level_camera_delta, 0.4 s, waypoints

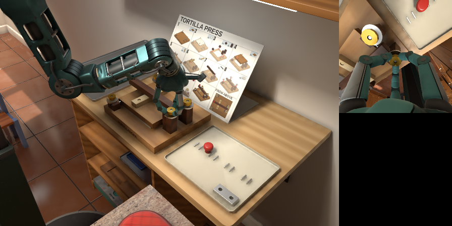R 0 598 796, 0 100 0, -49 0 -87, 21, tips 0 -17 151, 15 9 151, -19 11 152. Base. Camera 723, -1 61 79, 100 1 0

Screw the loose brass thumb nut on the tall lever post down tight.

R497499501501526500485t500524486i469483477m534480475 B500500500
